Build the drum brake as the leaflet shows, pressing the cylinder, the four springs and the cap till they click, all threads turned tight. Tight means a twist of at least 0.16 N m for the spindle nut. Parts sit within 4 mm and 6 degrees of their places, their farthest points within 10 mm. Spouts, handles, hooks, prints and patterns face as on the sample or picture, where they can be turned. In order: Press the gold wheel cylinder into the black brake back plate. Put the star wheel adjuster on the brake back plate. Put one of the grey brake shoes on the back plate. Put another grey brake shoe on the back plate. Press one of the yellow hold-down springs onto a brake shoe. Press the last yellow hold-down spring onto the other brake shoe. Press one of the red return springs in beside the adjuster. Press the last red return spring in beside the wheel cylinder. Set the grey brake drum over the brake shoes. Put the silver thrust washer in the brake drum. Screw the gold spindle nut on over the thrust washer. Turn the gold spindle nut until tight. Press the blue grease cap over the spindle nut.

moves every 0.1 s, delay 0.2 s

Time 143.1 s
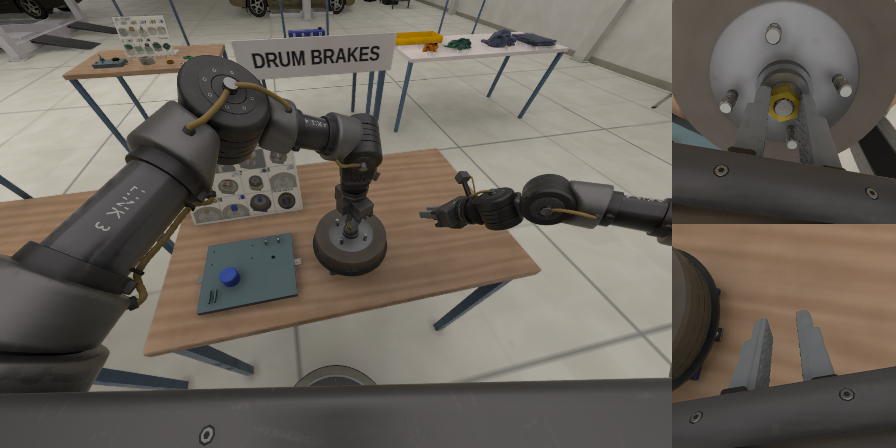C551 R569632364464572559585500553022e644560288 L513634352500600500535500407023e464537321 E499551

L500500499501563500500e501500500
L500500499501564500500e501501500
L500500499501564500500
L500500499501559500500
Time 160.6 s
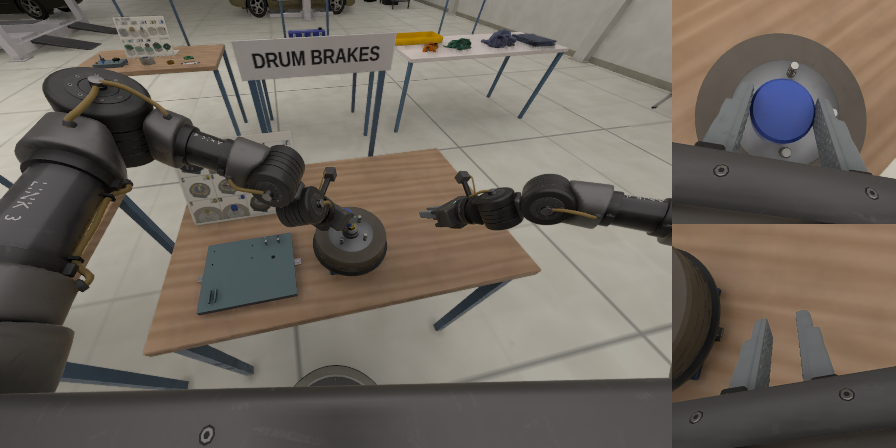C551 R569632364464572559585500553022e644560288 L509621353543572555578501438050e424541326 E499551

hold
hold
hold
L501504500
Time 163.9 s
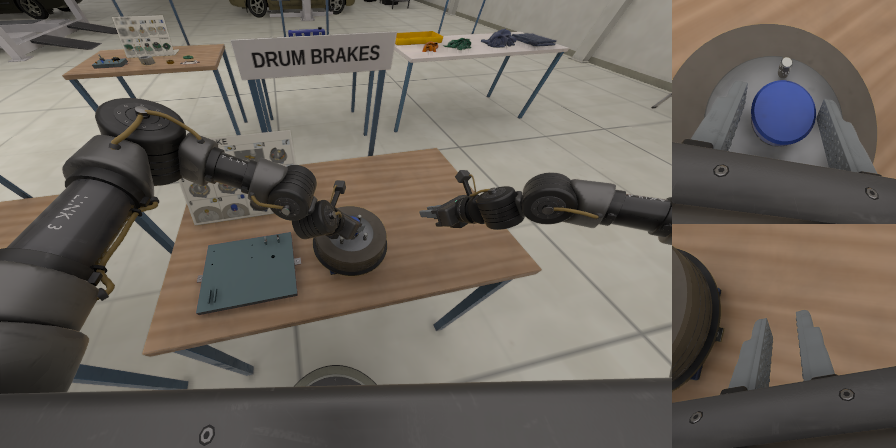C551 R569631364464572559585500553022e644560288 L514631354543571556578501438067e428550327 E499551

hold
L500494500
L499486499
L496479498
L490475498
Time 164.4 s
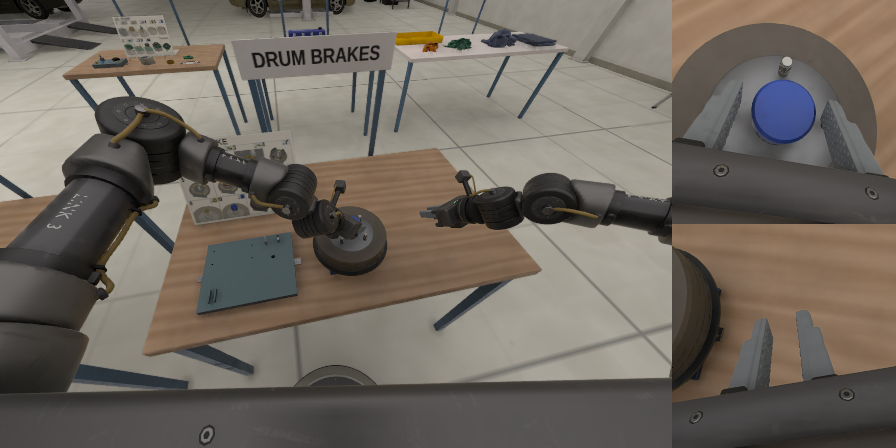C551 R569631364464572559585500553022e644560288 L514630354543571555578501438067e428548327 E499551

L478472496
L467470494e469471492
L459472492e459471488
L455475490
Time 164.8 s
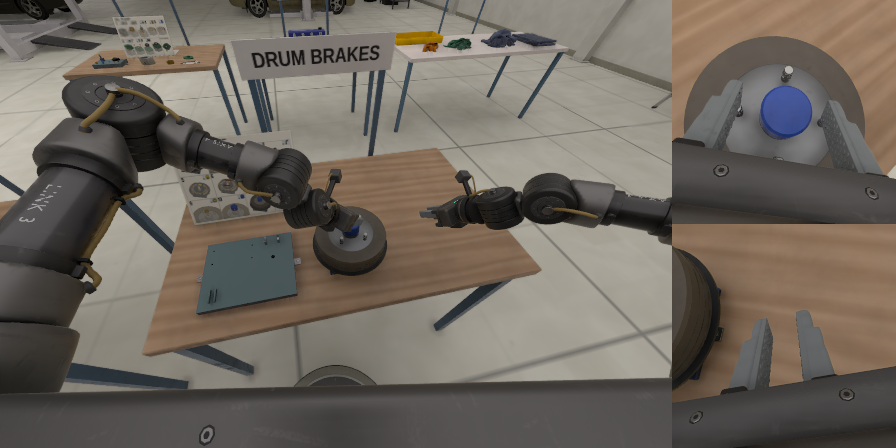C551 R569631364463572559585500553022e644560288 L508620353543571555578501438067e420539325 E499551

L455480490
L459484491
L469494494
L480501496
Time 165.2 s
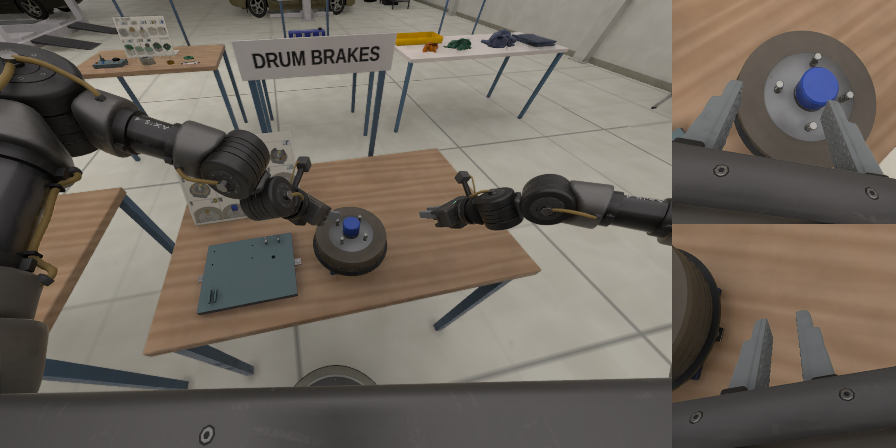C551 R569632364463572559585500553022e644560288 L490610349543571556578501438067e402532319 E499551

L490504498
hold
hold
hold
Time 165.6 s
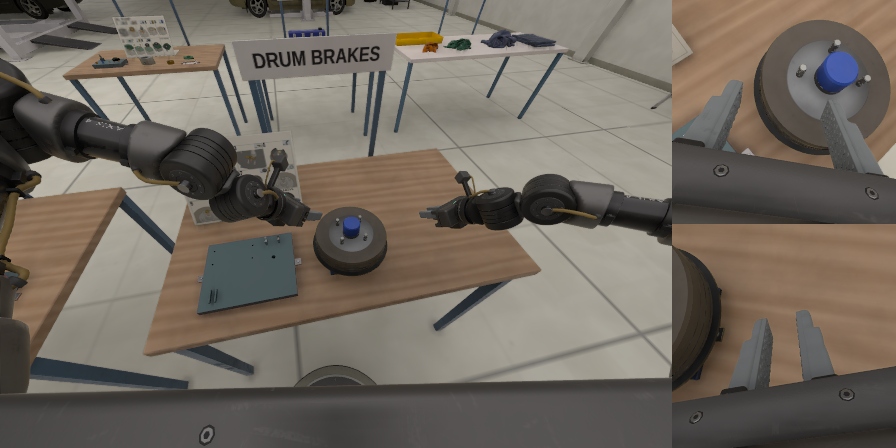C551 R570632364464572559585500553022e644560288 L483610347543571555578501438067e396534317 E499551

hold
hold
hold
hold
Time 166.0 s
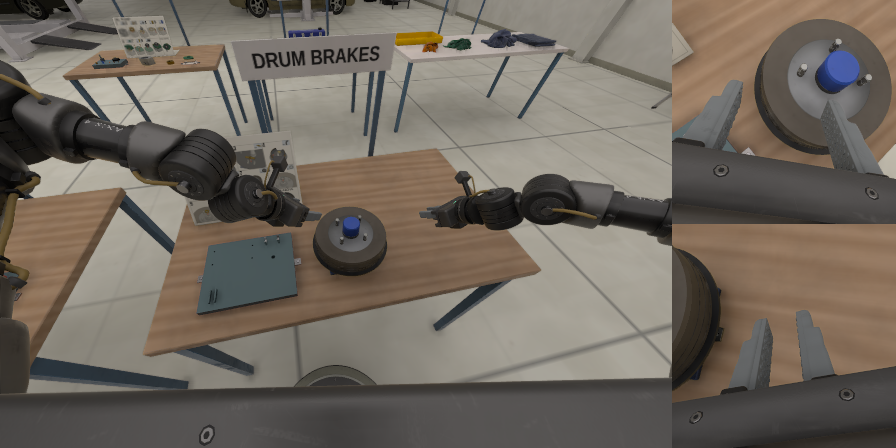C551 R569632364464572559585500553022e644560288 L483610347543571555578501438067e396534317 E499551

hold
hold
hold
hold
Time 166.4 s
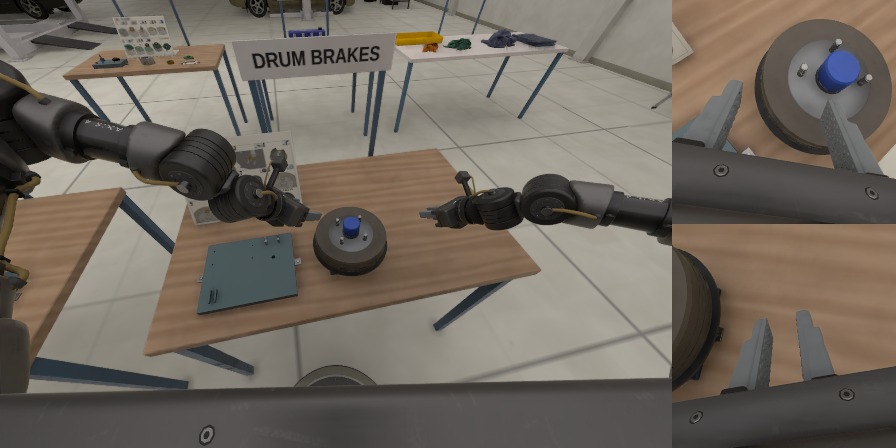C551 R569632364464572559585500553022e644560288 L483610347543571555578501438067e396534317 E499551

hold
hold
hold
hold
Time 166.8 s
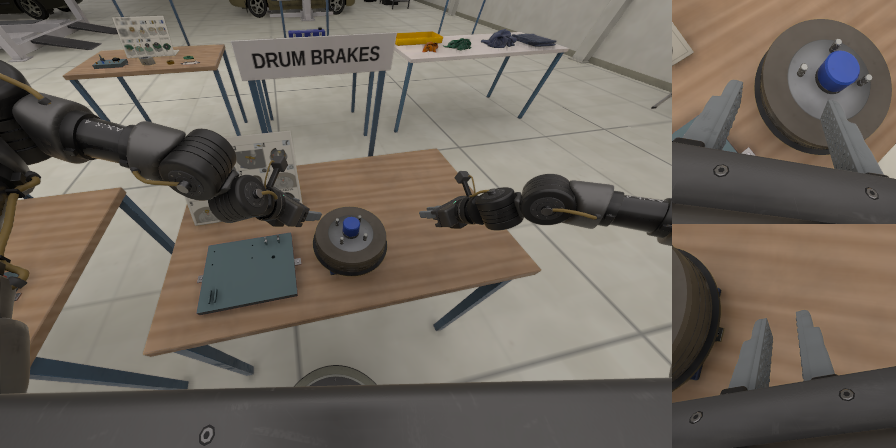C551 R569632364464572559585500553022e644560288 L483610347543571555578501438067e396534317 E499551

done
